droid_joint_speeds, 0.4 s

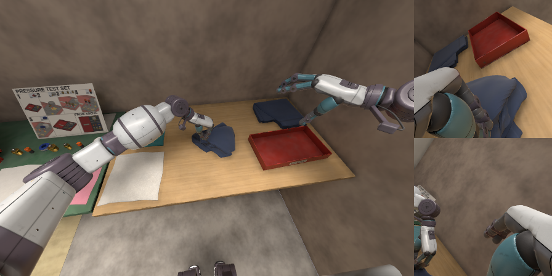R joints 97 103 -87 130 134 -17 -49, 527 -357 386, 44 37 -82, 63 53 57, 119, tips 21 -14 152, 30 130 154, 6 130 154. L joints 69 29 -64 94 74 -63 -27, 666 -54 94, 0 0 -100, -18 98 0, 0, tips 20 -52 153, 30 -61 155, 6 -58 154. Torso joints 525. Base. Camera 157 -9 695, 64 -7 -77, -12 -99 0

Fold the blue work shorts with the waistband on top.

[-0.42, -0.15, 0.36, 0.01, -0.71, 0.00, 0.74, 0.16, 0.001, 0.032, 0.004, 0.000, -0.033, 0.002, 0.000, -0.032, 0.000, 0.10, 0.08, 0.09, 0.18, 0.05, -0.14, 0.16, 0.33, -0.014, 0.201, 0.034, 0.000, -0.180, 0.027, -0.005, -0.156, 0.016, 0.000, 0.000, 0.000, 0.000]
